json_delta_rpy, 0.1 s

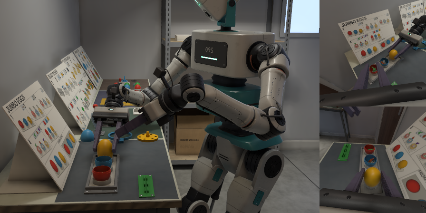R 606 15 861, 47 63 -62, 80 -60 1, 56. L 631 224 986, 45 -69 -57, -84 -55 0, 25. Base. Camera 1081 1181 1325, -50 -83 -24, -86 51 1

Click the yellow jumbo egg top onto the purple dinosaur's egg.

{"right": {"position": {"x": 0.4, "y": 0.1, "z": 2.9}, "grip": 0.39}}
